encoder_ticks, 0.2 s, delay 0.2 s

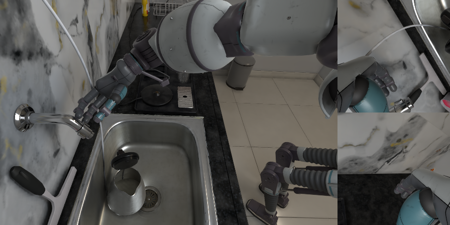R joints 146 10 -82 68 -105 90 -123, 858 118 1278, 0 0 -100, 100 0 0, 119, tips 21 -14 152, 30 130 154, 6 130 155. L joints 19 130 -12 100 59 -67 5, 590 829 1115, -40 89 -22, -84 -25 49, 53, tips 21 -21 153, 30 -95 154, 6 -95 154. Torso joints 349. Camera 200 942 1513, 47 -50 -72, -70 -72 4
3711,2158,1114,2822,859,3071,653,119,21,-14,152,30,130,154,6,130,155,2264,3524,1914,3185,2720,1282,2107,53,21,-21,153,30,-95,154,6,-95,154,349

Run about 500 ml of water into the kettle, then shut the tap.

3712,2158,1114,2821,859,3072,653,119,21,-14,152,30,130,154,6,130,155,2285,3501,1880,3168,2697,1307,2093,44,21,-26,153,30,-91,154,6,-93,154,349
